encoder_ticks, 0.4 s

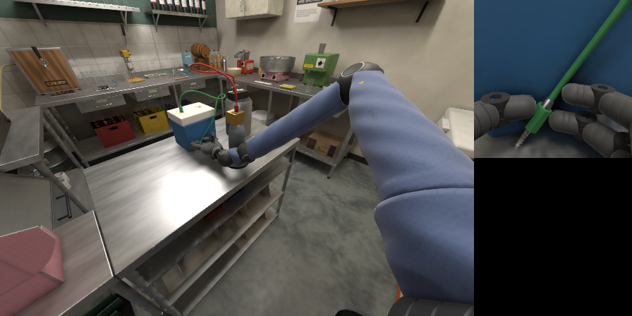R joints 106 28 -136 113 24 -53 -155, 926 24 882, 90 40 -17, 37 -91 -20, 18, tips 0 -28 158, 15 18 160, -15 7 160. Torso joints 511. Base. Camera 142 -21 1341, 78 -16 -60, -20 -98 0
3259,2368,498,3329,2326,1440,282,18,0,-28,158,15,18,160,-15,7,160,511,0,0,2048

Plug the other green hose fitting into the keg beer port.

3276,2376,526,3355,2258,1403,320,0,0,-6,149,15,2,153,-15,-8,152,511,0,0,2048
